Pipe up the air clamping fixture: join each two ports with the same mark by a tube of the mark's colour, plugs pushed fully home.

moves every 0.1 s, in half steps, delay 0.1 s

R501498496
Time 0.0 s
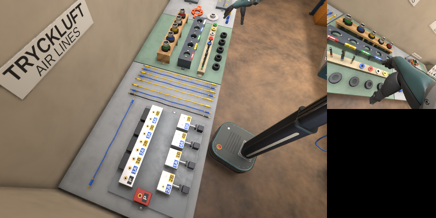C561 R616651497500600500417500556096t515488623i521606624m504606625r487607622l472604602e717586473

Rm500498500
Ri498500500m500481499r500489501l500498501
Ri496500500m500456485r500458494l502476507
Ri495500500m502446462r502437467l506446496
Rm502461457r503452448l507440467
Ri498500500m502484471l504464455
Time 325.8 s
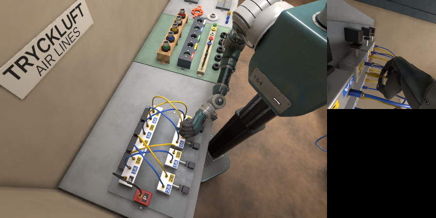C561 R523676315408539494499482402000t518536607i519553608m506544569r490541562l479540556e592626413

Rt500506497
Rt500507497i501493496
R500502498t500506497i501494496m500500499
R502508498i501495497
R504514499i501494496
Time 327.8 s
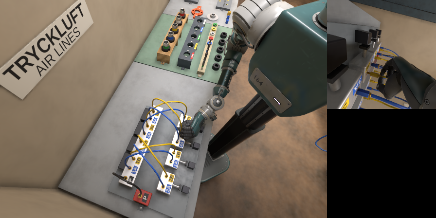C561 R523681315409542496500490400000t518537606i520553608m506544569r490541561l479540555e595627410

R500526500t501514492i502486491
R500530502
R501534504t502515491i503485490m500500499
R503536504
R502532502t502516491
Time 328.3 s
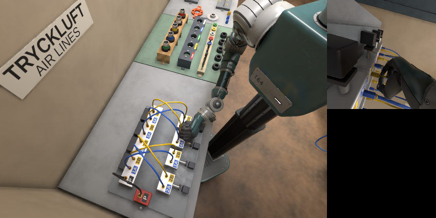C561 R523684315409541496499489401000t517537606i519553608m506544568r490541561l479540555e592628410

Ri503484490
Ri504482489r500501499
Rt507516492i504482488
hold
R500518502t507511495i503487491m500500501r500500501
R500514502t506501500i501498497m500499503r500498503l500500502
R500510502t505493503i499507499m500500505r500499505l501498503
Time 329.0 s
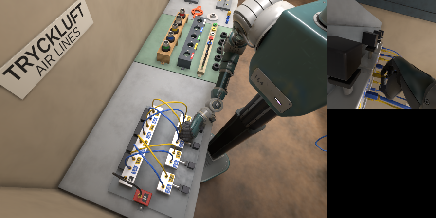C561 R523686315409542496499489401000t512539604i519554608m506544568r490542560l479540555e592628409

R502504500t506492504i499508500m500500505r500499505l501498503
R506496497t504493502i499507500m500500502r500500502l500500502
R512488496t501497500m500500502r500500502
R522484499i500501500l500501501
R533480501i500499500
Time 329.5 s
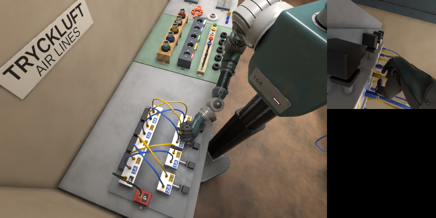C561 R525685315409542496500490400008t518531607i518564608m506543574r490540566l478539559e593628410

R543470506t499501500i500498500e531472516
R554458511502498502500
R565450519506490503500
R573446528509484505500
R573448534511478507500
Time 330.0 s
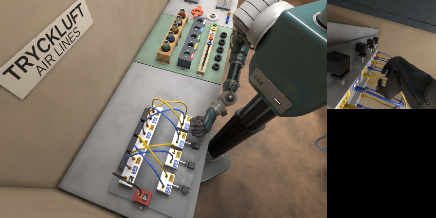C561 R539675319409541493504493400006t517531607i518563608m506543574r490540567l479539559e599619415

R569452533509474507500
R558462526507476507500e453444555
R543470518505482503500e445462542
R526482511502488502500e451478527
R515490504e462490517
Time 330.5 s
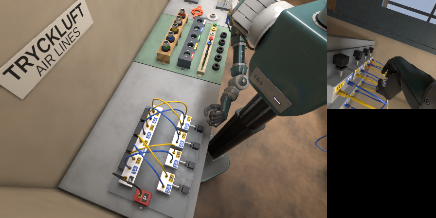C561 R554664326410538478523500403006t517531607i518563608m506543574r490540567l479539559e591604430

R506498501500496500500e479496507
Re490498503
hold
hold
Rt500494500i499505500
Rt500489501i499511500
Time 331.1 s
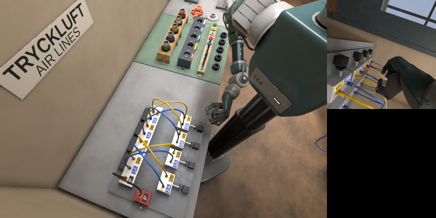C561 R555664326411538476526500403006t517531607i518563608m506543574r490540567l479539559e587603432

Rt498485502i498515501
Rt497484509i498516509
Rt498485514i499517517
Rt500488513i500509513
Rt503492508i500505506
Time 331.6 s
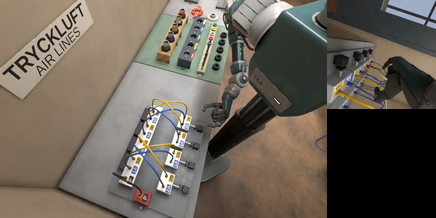C561 R555664326411538476526500403043t515508619i515589623m506543574r490540567l479539559e587603432

Rt502497503
hold
Rt499500500
Rt498500500
hold
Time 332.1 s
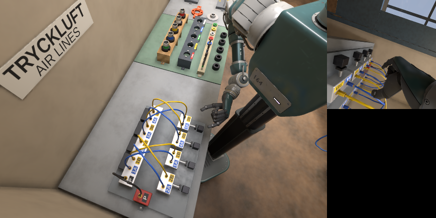C561 R555664326411538476526500403049t516503624i515591625m506543574r490540567l479539559e587603432

hold
hold
hold
hold
hold
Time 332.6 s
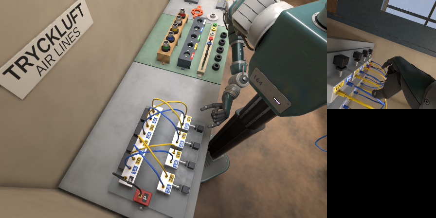C561 R555664326411538476526500403049t515503624i515591625m506543574r490540567l479539559e587603432

hold
hold
hold
hold
hold
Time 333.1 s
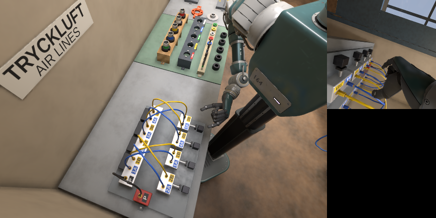C561 R555664326411538476526500403049t515503624i515591625m506543574r490540567l479539559e587603432

done
